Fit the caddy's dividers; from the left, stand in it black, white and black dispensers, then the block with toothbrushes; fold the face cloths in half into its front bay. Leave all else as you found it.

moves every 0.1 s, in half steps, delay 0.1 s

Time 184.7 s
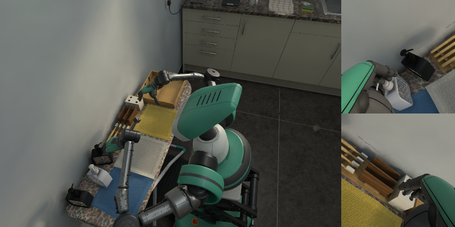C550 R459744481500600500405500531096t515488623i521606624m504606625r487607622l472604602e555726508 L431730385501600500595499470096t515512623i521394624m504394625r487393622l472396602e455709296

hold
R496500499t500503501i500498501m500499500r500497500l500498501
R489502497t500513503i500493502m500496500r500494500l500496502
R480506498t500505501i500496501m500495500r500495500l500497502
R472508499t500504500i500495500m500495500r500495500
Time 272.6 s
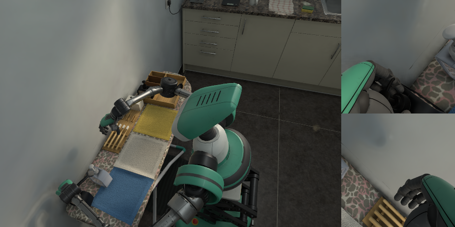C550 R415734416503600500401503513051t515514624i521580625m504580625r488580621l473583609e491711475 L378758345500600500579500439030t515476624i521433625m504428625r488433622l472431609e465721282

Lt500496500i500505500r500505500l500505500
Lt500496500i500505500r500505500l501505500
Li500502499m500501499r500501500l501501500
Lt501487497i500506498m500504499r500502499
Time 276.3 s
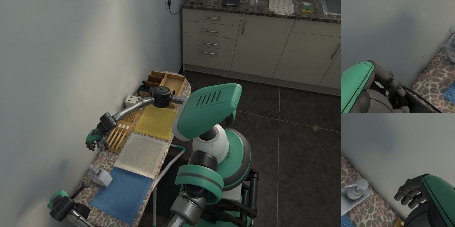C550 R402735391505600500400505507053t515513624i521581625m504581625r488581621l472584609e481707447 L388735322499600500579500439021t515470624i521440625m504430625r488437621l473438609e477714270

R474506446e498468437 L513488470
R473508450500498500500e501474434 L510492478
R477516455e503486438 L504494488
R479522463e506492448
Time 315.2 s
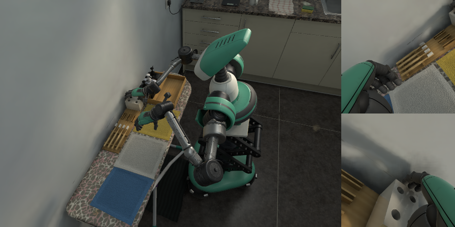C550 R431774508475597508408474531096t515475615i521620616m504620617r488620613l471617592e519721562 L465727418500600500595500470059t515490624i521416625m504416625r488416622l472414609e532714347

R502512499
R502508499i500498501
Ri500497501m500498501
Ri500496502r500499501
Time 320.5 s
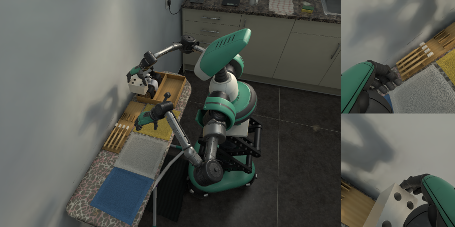C550 R443729512500600500405500532096t515493624i521607623m504607624r488613617l472602603e524699566 L465727418500600500595500470059t515490624i521416625m504416625r488416622l472414609e532714347

R526468553
R525480557
R523492564
R522498566t499525502i500482504m500491502
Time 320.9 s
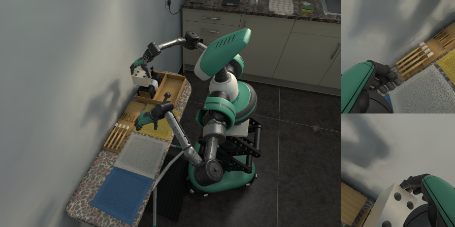C550 R448724523500600500405500532096t515493624i521607623m504607624r488613617l472602603e531699575 L465727418500600501595500470059t515490624i521416625m504416625r488416622l472414609e532714347

R522498566
R522496566
R522496566
R523498568
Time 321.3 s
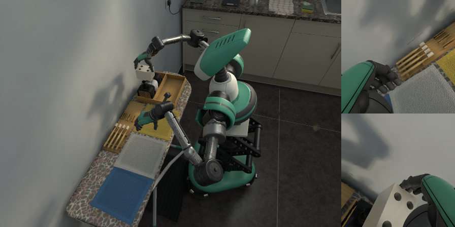C550 R452724535500600500405500532096t514493624i521607623m504608624r488613617l472602603e537701581 L465727418500600501595500470059t515490624i521416625m504416625r488416622l472414609e532714347

R524498566
R524498566
R522496566
R522496566
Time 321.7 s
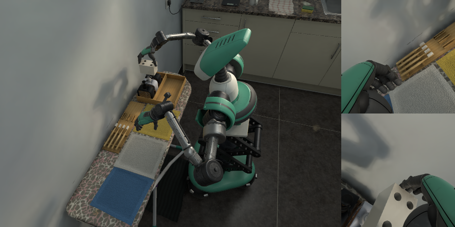C550 R457724551500600500405500532096t514493624i521607623m504608624r488613617l472602603e549703589 L465727418500600501595500470059t515490624i521416625m504416625r488416622l472414609e532714347

R522498566
R524498566
R522498566t501524502m500491501
R521500565
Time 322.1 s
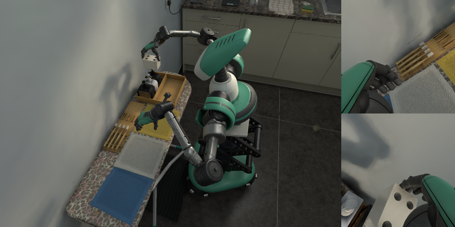C550 R462724565500600500405500532096t514493624i521607623m504608624r488613617l472602603e558705593 L465727418500600500595500470059t515490624i521416625m504416625r488416622l472414609e532714347

R520512561
R519524559
R518534555
R516538549
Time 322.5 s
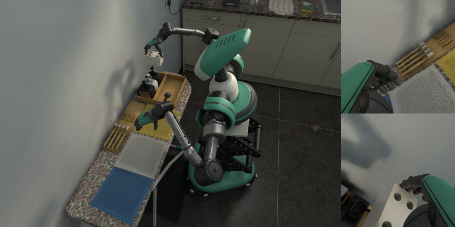C550 R466728578500600500405500532096t514493624i521607623m504607624r488613617l472602603e566708596 L465727418500600500595500470059t515490624i521416625m504416625r488416622l472414609e532714347

R512546536
R507554521
R502562506
R499564496
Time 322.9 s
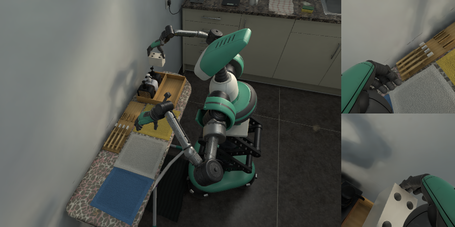C550 R468738585500600500405500532096t514493624i521607623m504607624r488613617l472602603e572712597 L465727418500600500595500470059t515490624i521416625m504416625r488416622l472414609e532714347

R497558484t502525502
R494548477
R493532473
R492520477e491498499
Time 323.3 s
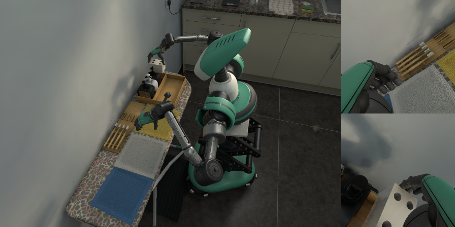C550 R467749582500600500405500532096t515493624i521607623m504607624r488613617l472602603e572714597 L465727419500600500595500470059t515490624i521416625m504416625r488416622l472414609e532714347

R497508484
R500500494
hold
hold
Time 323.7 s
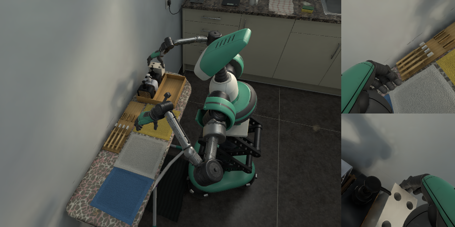C550 R466752579500600500405500532096t516493624i521607623m504607624r488613617l472602603e570714597 L465727418500600500595500470059t515490624i521416625m504416625r488416622l472414609e532714347

R496504501506500498500
R494510502509500497500
R496516499508500497500
R500516500
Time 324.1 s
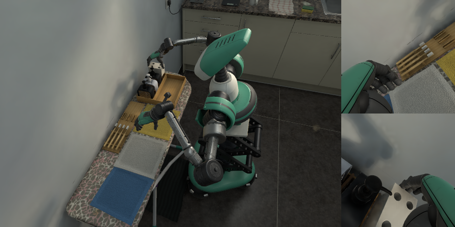C550 R466754579501600503405500532096t516493624i521607623m504607624r488613617l472602603e569714597 L465727418500600500595500470059t515490624i521416625m504416625r488416622l472414609e532714347

R500516500
R500516500
R502516499
R502516499
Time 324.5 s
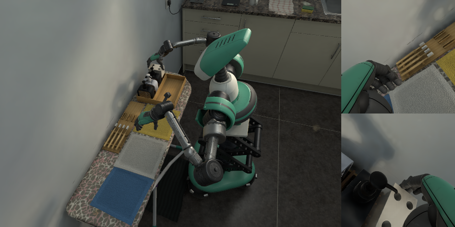C550 R466758579502600505405500532096t516493624i521607623m504607624r488613617l472602603e569715597 L465727418500600500595500470059t515490624i521416625m504416625r488416622l472414609e532714347

R500516500
R500514500
R500508500
Rt500524502i499482504
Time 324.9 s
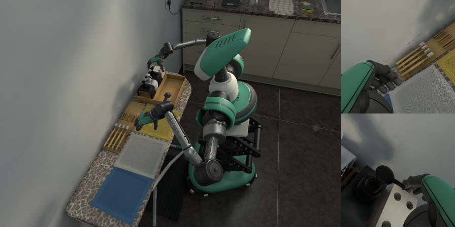C550 R466762579502600505405500532096t516493624i521607623m504607624r488613617l472602603e569716597 L465727418500600500595500470059t515490624i521416625m504416625r488416622l472414609e532714347

hold
hold
hold
R502506499
R502514499
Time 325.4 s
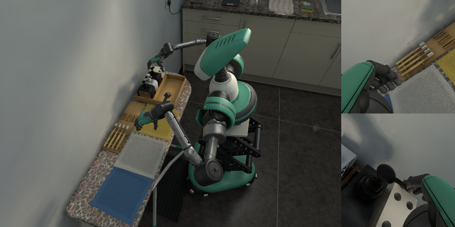C550 R466762580502600505405500532096t516493624i521607623m504607624r488613617l472602603e569716597 L465727418500600500595500470059t515490624i521416625m504416625r488416622l472414609e532714347

R502520499
R500518500
R500518500
R499516498
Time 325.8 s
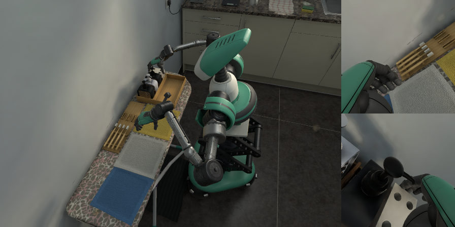C550 R466767580502600505405500532096t516493624i521607623m504607624r488613617l472602603e569718597 L465727418500600500595500470059t515490624i521416625m504416625r488416622l472414609e532714347

R499512498
R502508499
R502504499t499524502i500481504
R502504499
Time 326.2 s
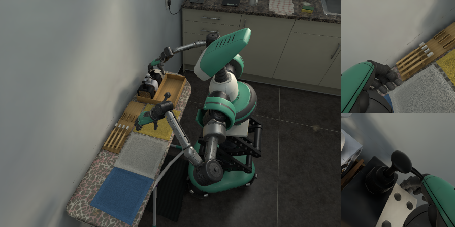C550 R466769579502600505405500532096t516493624i521607623m504607624r488613617l472602603e569718596 L465727418500600500595500470059t515490624i521416625m504416625r488416622l472414609e532714347

hold
hold
R500500500
Rt499517503i500486504m500494501
Rt500506501i500495501m500498500
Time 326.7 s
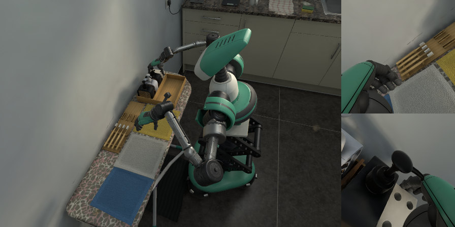C550 R465770579502600505405500532096t515493624i521607623m504607624r488613617l472602603e569719596 L465727418500600500595500470059t515490624i521416625m504416625r488416622l472414609e532714347

R503500501t501500500i500501500m500501500r500501500
Rt500499500i500502499m500502499r500502499l500501499
Rt500499500i500502499m500502499r500503498l500502499
Rt500498500i500501498m500502498r500503498l500503498
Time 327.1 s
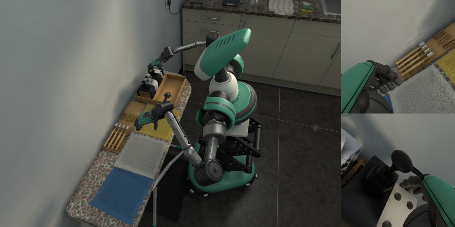C550 R466770579502600505405500532096t515491623i521610622m504609624r488615616l472602604e569719596 L465727418500600500595500470059t515490624i521416625m504416625r488416622l472414609e532714347

Rt500495498i500505496m500505496r500506496l500505497
Rt500488495i500511493m500509495r500509494l500509494
Rt500489495i500509495m500506497
Rt500493496i500504498m500502499r500503498l499506495
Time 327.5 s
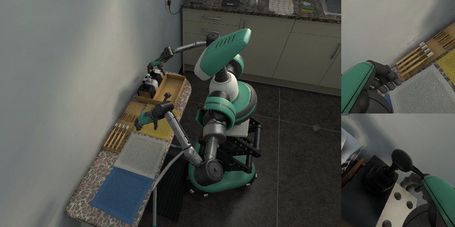C550 R466770579502600505405500532096t515483621i521617617m504616619r488623611l472608600e569719596 L465727418500600500595500470059t515490624i521416625m504416625r488416622l472414609e532714347

Ri500498501m500498501r500499501
Ri500496503r500497503
Ri500496503r500496503l499503497
Rr500496503
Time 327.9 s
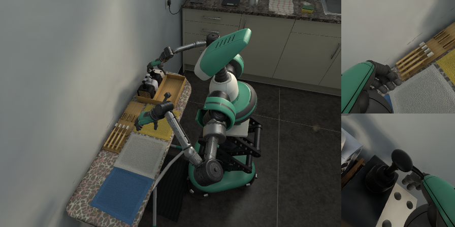C550 R466770579502600505405500532096t515478618i521617617m504615620r488622612l472609599e569719596 L465727418500600500595500470059t515490624i521416625m504416625r488416622l472414609e532714347

Rr500496503
Rr500496503
Rt501500500
R500498500t499500500
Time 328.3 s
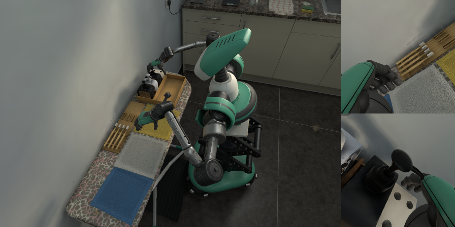C550 R466770579502600505405500532096t515479618i521615619m504615620r488618615l472610598e569719596 L465727418500600500595500470059t515490624i521416625m504416625r488416622l472414609e532714347

R501488502t499500500r500499501
R501476504r500499501l500502498
R503464508l500503498
R503456509t501502502i500498502m500498502r500497501l500501500
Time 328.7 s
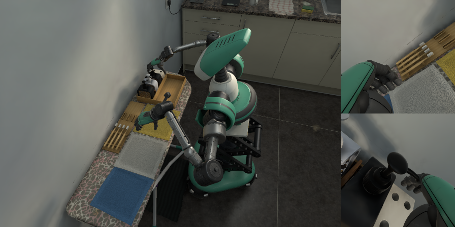C550 R466768580502600505405500532096t514479618i521615619m504615620r488616616l472610598e569718597 L465727418500600500595500470059t515490624i521416625m504416625r488416622l472414609e532714347

R503448508498500501500t501506502i500496501m500499500
R504442507496500501500t500502501i500497501m500498501r500497502l500497502
R504440507494500502500t500504501i500497501r500498502
R504442507t500509503i500495503m500497501r500496502l500497502
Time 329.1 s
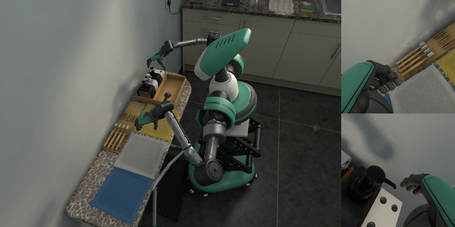C550 R466757581501600504405500532096t515483620i521611620m504614621r488613618l472610598e570716597 L465727418500600500595500470059t515490624i521416625m504416625r488416622l472414609e532714347

R504442505496500501500t500503502i500498502m500497503
R505442503t500501500i500501499m500499500r500497502l500498502
R509442497498500501500t500509502i500496501m500497501
R512444492t500500501i500497502m500496502r500498501l500498502e504480501
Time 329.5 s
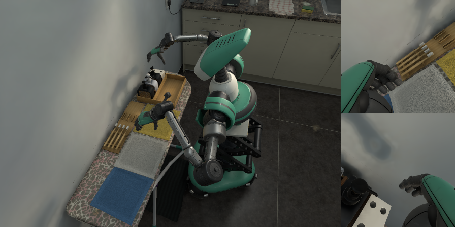C550 R467744582500600501405500532096t515487621i521609622m504611622r488609620l472607600e571713597 L465727418500600500595500470059t515490624i521416625m504416625r488416622l472414609e532714347

R515448489t500501501i500498501m500499501
R514452491t500508502i500495502m500497501r499498501l500498501
R512462492t500499500i500498501m500498502
R509472495t500504502i500498501m500498501
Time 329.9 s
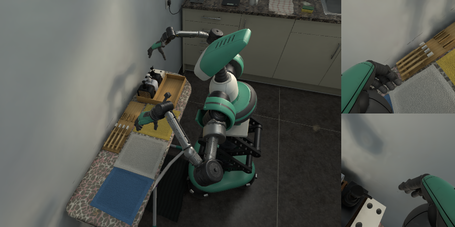C550 R470734580500600500405500532096t515491623i521604625m504608624r488607621l473604602e571710597 L465727418500600500595500470059t515490624i521416625m504416625r488416622l472414609e532715347

R505484496t500495499i500504499m500498501r500498500l499501499
Rt500497499i500503499m499500500r501500500l499503498
Rr500501500
Rm500501500r500501500l499504498
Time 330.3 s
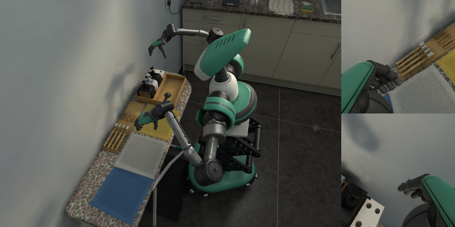C550 R471730580500600500405500532096t515490624i521604625m504606625r487606622l473601604e571709597 L465727418500600500595500470059t515490624i521416625m504416625r488416622l472414609e532715347

hold
hold
Ri499501500m500493500r500498500
Ri497501500m500467495r500480501l501492504
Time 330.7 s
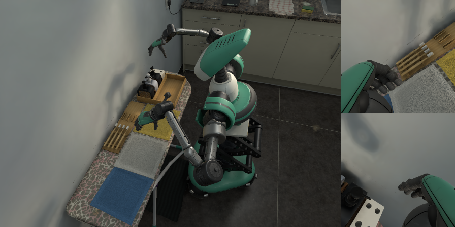C550 R471730580500600500405500532096t515488623i521605624m504607625r487607622l472604602e571709597 L465727418500600500595500470059t515490624i521416625m504416625r488416622l472414609e532715347

Ri495500499m501444473r501448486l504463506
Rm502448457r502438457l507439486
Rm502471460r502458447l506445457
Ri499503499r502485460l504473453
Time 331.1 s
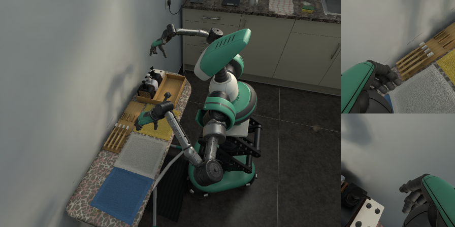C550 R471730580500600500405500532071t515488623i516602625m506547592r489545595l476552600e571709597 L465727418500600500595500470059t515490624i521416625m504416625r488416622l472414609e532715347

Rm500498491r501499484l501495473
Rm500500495r500500495l500501491
Rm501500496r500500498l500501497
hold
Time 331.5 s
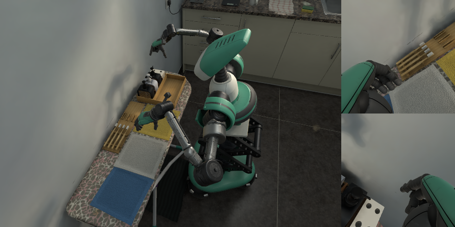C550 R471730580500600500405500532071t515488623i516605624m506543577r490540567l479538562e571709597 L465727418500600500595500470059t515490624i521416625m504416625r488416622l472414609e532715347

Rm500500499
Rt500506501i499499500
R496500487t500512501i499493501 L499500492
R490500470499500503500t500516501i499489501 L496498482
R485498448499498504500t500513500i500486501 L491496472
